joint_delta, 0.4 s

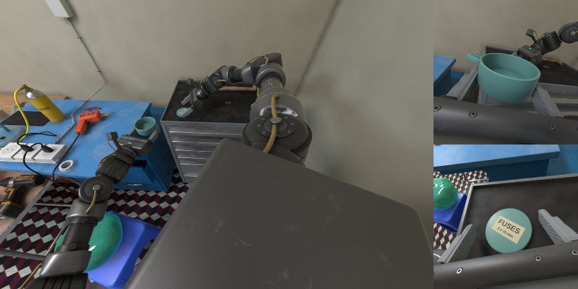R joints 77 79 -100 72 -21 35 -115, 566 -600 27, 64 46 -62, 59 -81 0, 105. L joints 49 -16 -61 60 -18 3 -144, 548 -340 101, 23 -97 -2, -97 -23 0, 80. Torso joints 681. Camera 86 -70 532, 29 -57 -76, -89 -46 0

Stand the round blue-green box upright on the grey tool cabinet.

R585555547654378407528500 L500500500499500500500493
